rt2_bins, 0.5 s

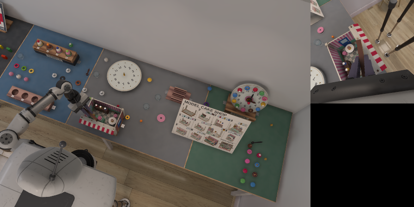R 530 137 190, -20 -55 -81, -95 33 1, 12. Base. Camera 187 -334 1643, 34 9 -94, 34 -94 3

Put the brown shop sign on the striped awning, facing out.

0 112 94 122 128 128 184 236 128 128 128
